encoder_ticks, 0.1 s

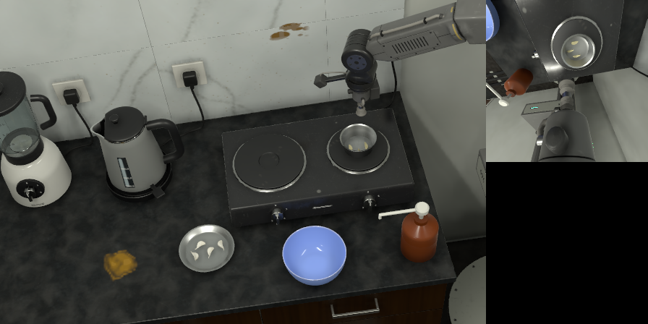R joints 12 13 -9 106 3 61 -24, 465 -146 249, -1 1 -100, 3 -100 -1, 40. Torso joints 522. Camera 679 1109 1660, 4 -63 -77, -99 8 -12
2184,2199,1946,3256,2078,2745,1778,40,522

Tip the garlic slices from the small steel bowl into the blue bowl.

2215,2251,1939,3268,2090,2677,1725,40,522
